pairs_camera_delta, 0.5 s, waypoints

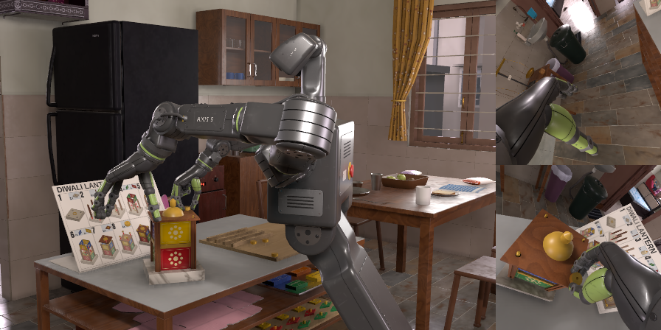R -198 134 1853, 0 99 12, -99 2 -17, 16, tips 15 31 124, 24 61 125, 6 64 125, -10 41 57, -21 41 52. L -241 101 1173, -1 99 13, 95 5 -31, 96, tips 15 12 123, 21 -106 124, 4 -106 125, -13 -107 122, -28 -104 102. Base. Camera 574, 1 -99 -12

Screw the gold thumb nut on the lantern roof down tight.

R: position x=+0 y=+0 z=+1 rotation rx=-0.6 ry=+49.8 rz=+6.3 grip=-15 thumb thumb_x=+2 thumb_y=+14 thumb_z=-5 index index_x=-1 index_y=-7 index_z=-2 middle middle_x=+0 middle_y=-6 middle_z=-3 ring ring_x=-1 ring_y=+2 ring_z=-2 little little_x=+0 little_y=+0 little_z=+0 | L: position x=+0 y=+0 z=+0 | base forward=+0 left=+0 turn_left=+0.0
